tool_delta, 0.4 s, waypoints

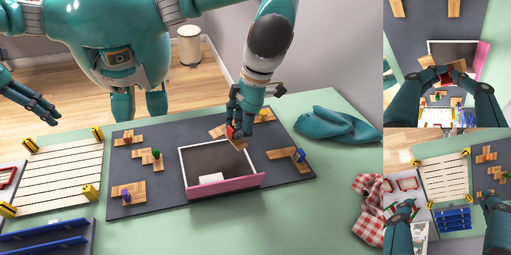R -391 319 332, 0 100 0, 100 0 7, 126, tips 0 -75 146, 12 74 147, -12 74 147. L 93 406 360, -15 99 -3, 14 -1 -99, 11, tips 0 15 145, 12 -6 143, -12 -19 147. Base. Camera 542, -3 74 68, 100 4 0

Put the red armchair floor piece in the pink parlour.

R500500500 L439526510488501404490t500489496i500502500m500517494
